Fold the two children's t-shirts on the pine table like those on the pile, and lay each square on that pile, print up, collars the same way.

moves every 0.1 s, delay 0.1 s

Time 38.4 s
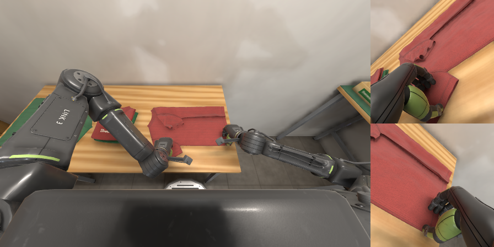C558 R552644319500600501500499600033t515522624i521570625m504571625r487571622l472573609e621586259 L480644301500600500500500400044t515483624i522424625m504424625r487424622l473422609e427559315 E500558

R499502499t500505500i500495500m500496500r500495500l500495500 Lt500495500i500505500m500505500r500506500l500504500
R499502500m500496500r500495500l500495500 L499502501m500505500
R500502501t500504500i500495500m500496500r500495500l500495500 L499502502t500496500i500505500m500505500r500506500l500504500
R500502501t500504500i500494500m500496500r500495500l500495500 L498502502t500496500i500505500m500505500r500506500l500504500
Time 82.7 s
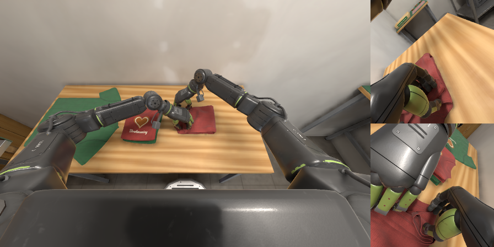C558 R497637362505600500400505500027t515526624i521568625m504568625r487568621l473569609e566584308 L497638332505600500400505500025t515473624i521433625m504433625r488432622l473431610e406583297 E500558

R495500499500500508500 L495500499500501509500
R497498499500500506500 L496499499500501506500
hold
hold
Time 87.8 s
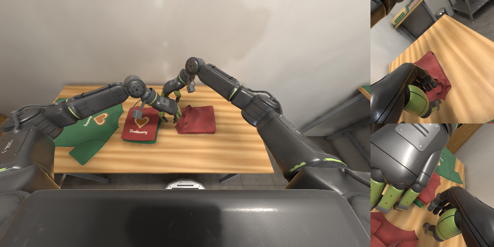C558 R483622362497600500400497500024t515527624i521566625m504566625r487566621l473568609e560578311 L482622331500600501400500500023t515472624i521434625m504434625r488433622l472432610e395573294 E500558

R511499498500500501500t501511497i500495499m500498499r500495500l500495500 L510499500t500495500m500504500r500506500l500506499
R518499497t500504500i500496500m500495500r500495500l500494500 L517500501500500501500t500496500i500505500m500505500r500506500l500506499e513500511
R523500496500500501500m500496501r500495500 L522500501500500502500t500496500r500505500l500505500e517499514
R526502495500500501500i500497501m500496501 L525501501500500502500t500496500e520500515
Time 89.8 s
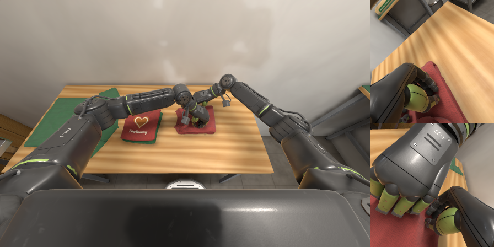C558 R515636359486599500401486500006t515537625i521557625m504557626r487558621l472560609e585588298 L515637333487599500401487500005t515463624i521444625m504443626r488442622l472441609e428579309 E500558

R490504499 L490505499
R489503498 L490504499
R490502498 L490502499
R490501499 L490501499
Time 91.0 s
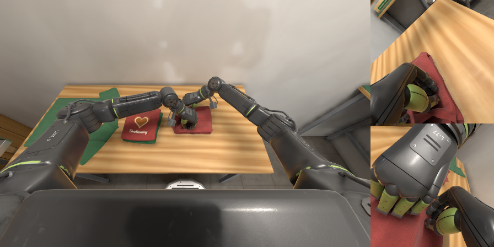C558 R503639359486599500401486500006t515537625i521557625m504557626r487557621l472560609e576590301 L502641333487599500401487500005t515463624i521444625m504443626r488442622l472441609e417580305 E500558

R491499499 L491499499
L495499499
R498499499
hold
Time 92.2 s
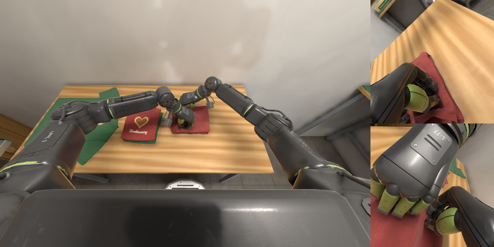C558 R500639359487599500401487500006t515537625i521557625m504557626r487557621l472560609e574590302 L499640333487599500401487499005t515463624i521444625m504443626r488442622l472441609e414579304 E500558

R496495500 L496495499
R495497499500500499500 L495498499
R494498499 L493499499
R492498500 L491498499
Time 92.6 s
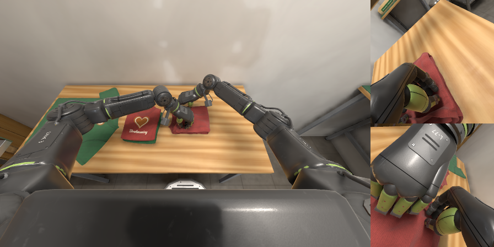C558 R498637359489599500401489500006t515537625i521557625m504557626r487557621l472560609e572589303 L497638333489599499401489500005t515463624i521444625m504443626r488442622l472441609e411579303 E500558

R490498500 L490498499
R489498499e491496505 L489499499
R489499499 L489499499
R489498500 L490499498
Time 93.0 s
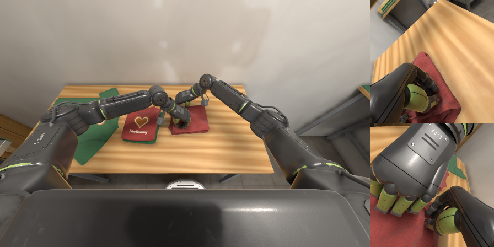C558 R494637360489599500401489500006t515536625i521557625m504557626r487557621l472560609e570588304 L493638333489599500401489499005t515463624i521444625m504443626r488442622l472441609e408578301 E500558

R489499499 L490499498
R490499499 L490500499
R491500499 L491500499
R492500500 L492500499
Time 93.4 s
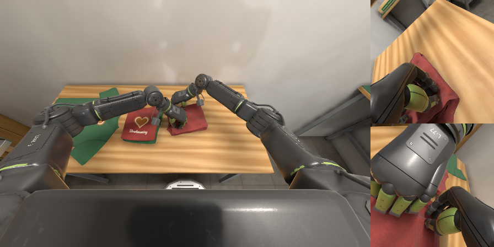C558 R489637360489599500401489500006t515536625i521557625m504557626r487557621l472560609e565588306 L488638333489599500401489499005t515463624i521444625m504443626r488442622l472441609e404578299 E500558

R492500499 L493500499
R493500499 L494500499
R497500499t500500499 L496500499
hold
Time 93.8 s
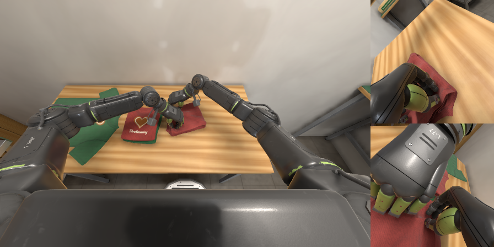C558 R486638360489599500401489500006t515536625i521557625m504557626r487557621l472560609e563588306 L485639333489599500401489500005t515463624i521444625m504443626r488442622l472441609e403578298 E500558

hold
hold
hold
hold
hold
hold
Rt500501500
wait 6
Rt499500500
hold
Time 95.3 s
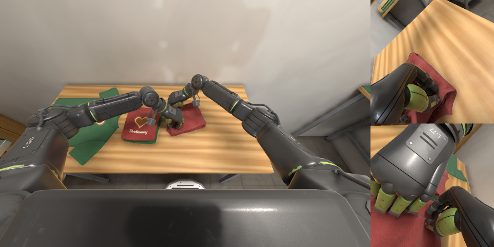C558 R486638360489599500401489500006t515536624i521557625m504557626r487557621l472560609e563588306 L485639333489599499401489499005t515463624i521444625m504443626r488442622l472441609e402578298 E500558

hold
hold
R500495499 L501497499
R500490499500500499500 L501495499
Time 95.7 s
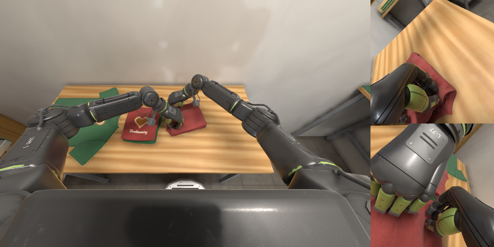C558 R486638360489599500401489500006t515536624i521557625m504557626r487557621l472560609e563588306 L485639333489599499401489499005t515463624i521444625m504443626r488442622l472441609e402578298 E500558

R501485499500500498500 L500493499
R501482499500500498500 L500492499501500499500
R500479499500500498500 L500490499
R502477499500501498500 L501488499500500499500
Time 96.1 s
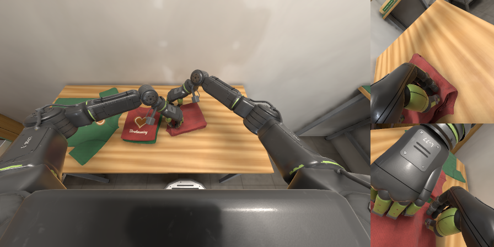C558 R486630360492600500400492500006t515536624i521557625m504557626r487557621l472560609e564584308 L485636333490600500400490499005t515463624i521444625m504443626r488442622l472441609e401577298 E500558

R508476499500505499500 L501488499
R517478499500508500500 L500488499500500499500
R528478500500509500500e529492498 L500487499
R538478500500509500500e536491495 L501487499500500499500
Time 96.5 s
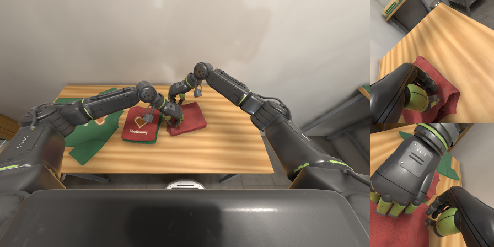C558 R490622360493600501401493508006t515536624i521557625m504557626r487558621l472560609e569582308 L485631333492600500400492499005t515463624i521444625m504443626r488442622l472441609e401576298 E500558

R546480500500509500500e539492491 L502489499500500499500
R551482500500509500500 L502490499500499499500
R554484500500509500500 L502490500500498500500
R555487500499509500500 L503490500500498500500
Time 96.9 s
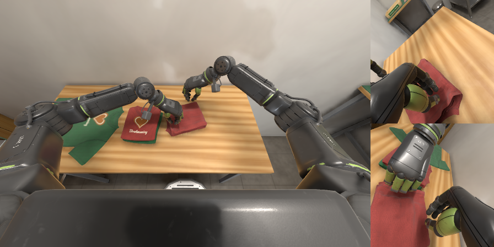C558 R510614361493600502403493522006t515536624i521557625m504557626r487557621l472560609e586578304 L485627333493600500400493498005t515463624i521444625m504443626r488442622l472441609e400574298 E500558

R554489500499509500500 L504489501500498500500
R551491499500510500500 L505490502500497500500e503493505
R547494497499513499500 L506491502501497500500
R546495494498515498500 L507491502501498500500
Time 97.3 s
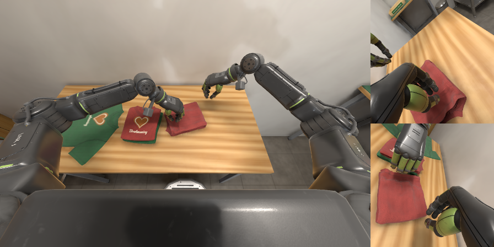C558 R533610361493600503407493536006t515536624i521557625m504557626r487557621l472560609e601576295 L487623334493600500400493494005t515463624i521444625m504443626r488442622l472441609e400572299 E500558

R545495491499516498500e530489474 L508491502500498500500
R546496487499517498500 L508491503500497500500
R547497483498517498500 L509491503500497500500
R547496481498516498500 L509492503500498500500
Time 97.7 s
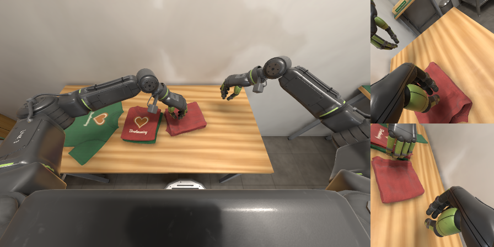C558 R556608356497600502421496561006t515536624i521557625m504557626r487557621l472560609e618571279 L491619336493600500401493490005t515463624i521444625m504443626r488442622l472441609e403570302 E500558

R545497480499516498500 L509493503500498500500
R541497480499515498500 L509494503500498500500
R535498482499512499500 L508495503500498500500
R529498484499510499500 L506495503
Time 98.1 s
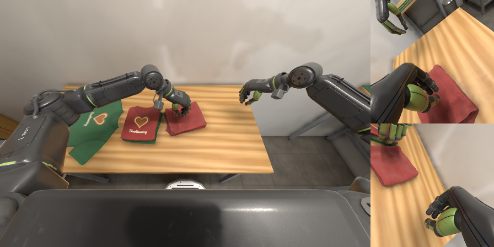C558 R572607348499600501434499575006t515536624i521557625m504557626r487557621l472560609e625566267 L494617338492600499401492488005t515463624i521444625m504443626r488442622l472441609e406569304 E500558

R522499488499508499500 L504496502500499500500
R515499491499506499500 L502497501500499499500
R508499495 L501499500
hold
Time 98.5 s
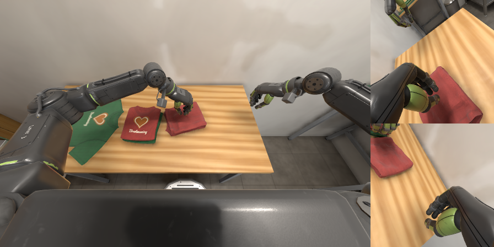C558 R581607344500600500443500582006t515536624i521557625m504557626r487557621l472560609e630560258 L497616339493600499401493486005t515463624i521444625m504443626r488442622l472441609e408569306 E500558

hold
hold
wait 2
R497498499 L498498499
L497498499
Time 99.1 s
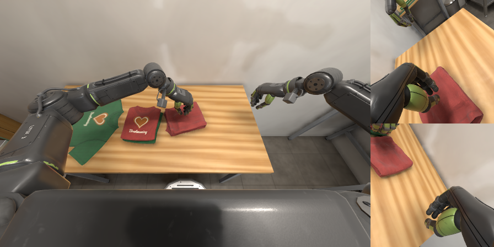C558 R581607344500600500443500582006t515536624i521557625m504557626r487557621l472560609e630560258 L497616339493600499401493487005t515463624i521444625m504443626r488442622l472441609e408569306 E500558

hold
hold
hold
B500500496
B500500484
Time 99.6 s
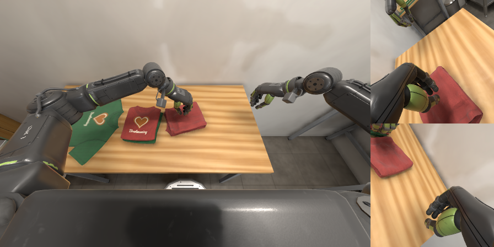C558 R581607344500600500442500582006t515536624i521557625m504557626r487558621l472560609e630560258 L496616339493600499401493487005t515463624i521444625m504443626r488442622l472441609e408569305 E500558

B500500468
B500500452
L500499498 B500500440
B500500433
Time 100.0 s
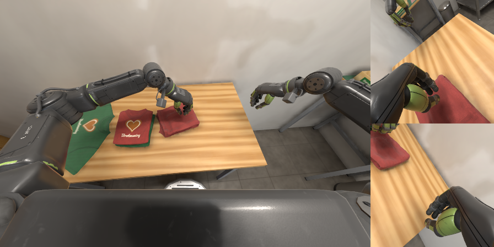C558 R581607344500600500442500582006t515536624i521557625m504557626r487558621l472560609e629560261 L496616339493600499401493486005t515463624i521444625m504443626r488442622l472441609e406569303 E500558

B500500431
B500500435
B500500443
B500500456
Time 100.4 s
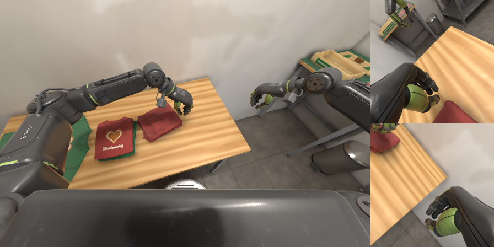C558 R581607344500600500443500582006t515536624i521557625m504557626r487557621l472560609e629560258 L496616339493600499401493487005t515463624i521444625m504443626r488442622l472441609e407569305 E500558

B500500472
B500500488
hold
hold
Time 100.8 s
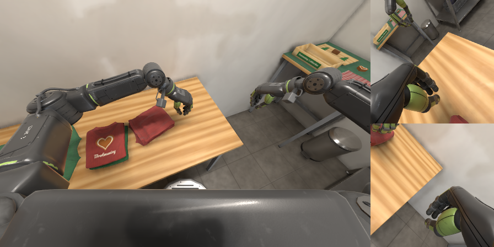C558 R581607344500600500442500582006t515536624i521557625m504557626r487557621l472560609e629560258 L496616339493600499401493487005t515463624i521444625m504443626r488442622l472441609e407569305 E500558

hold
hold
hold
R495499498500501500500t500489500i500511500m500511500r501509500l500510500 L496499501t500512500i500488500m500489500r500492499l500490500
R491499498500503500500 L493499503499499500500
